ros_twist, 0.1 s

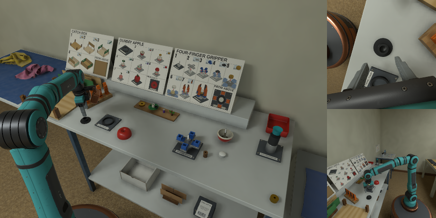R -74 614 83, 1 0 -100, -29 96 -1, 65. Base. Camera 563 -353 891, -13 78 -61, 99 15 -3

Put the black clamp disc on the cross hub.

twist: {linear: {x: -0.028, y: 0.004, z: -0.045}, angular: {x: 0.00, y: 0.00, z: 0.07}}
gripper: {position: 0.065}
cmd_vel: {linear: {x: 0.000, y: 0.000}, angular: {z: 0.00}}
